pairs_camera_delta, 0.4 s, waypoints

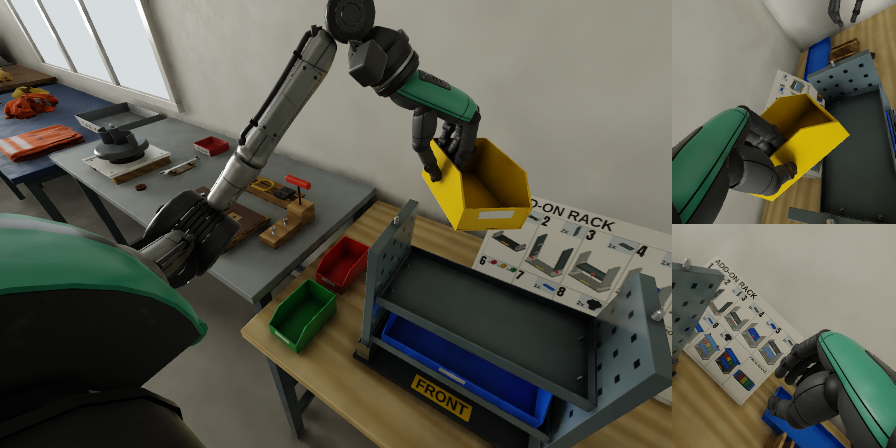R 523 206 238, 14 48 87, 28 -86 43, 22, tips 15 28 125, 21 65 126, 4 65 125, -13 65 121, -27 67 109. L 147 -72 408, 17 75 64, -98 7 17, 0, tips 16 -40 124, 22 -54 125, 4 -52 125, -12 -50 121, -28 -50 110. Base. Head 36 38. Camera 633, -2 -78 -63

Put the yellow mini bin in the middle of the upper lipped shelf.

R: position x=+0 y=+0 z=+0 thumb thumb_x=+0 thumb_y=+0 thumb_z=+0 index index_x=+0 index_y=+0 index_z=+0 middle middle_x=+0 middle_y=-1 middle_z=+0 little little_x=+0 little_y=+1 little_z=+0 | L: position x=+49 y=+90 z=+29 rotation rx=-0.3 ry=+22.3 rz=+15.0 thumb thumb_x=-1 thumb_y=-14 thumb_z=-5 index index_x=-1 index_y=+9 index_z=-4 middle middle_x=+0 middle_y=+5 middle_z=-2 ring ring_x=+0 ring_y=+2 ring_z=+0 little little_x=+0 little_y=+0 little_z=+0 | base forward=+0 left=+0 turn_left=+0.0
